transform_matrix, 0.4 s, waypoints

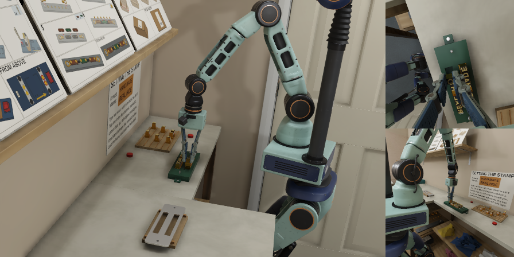R 370 197 891, 0 0 -100, 97 23 -1, 15. Base. Camera -293 1864 1665, 34 -87 -35, -91 -40 10
matrix: -0.227 0.974 -0.004 0.370 0.974 0.227 -0.005 0.197 -0.004 -0.005 -1.000 0.891; gripper: 0.015
base: 0.000 0.000 0.000

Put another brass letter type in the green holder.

matrix: -0.225 0.974 -0.005 0.370 0.974 0.225 -0.001 0.197 0.000 -0.005 -1.000 0.885; gripper: 0.011
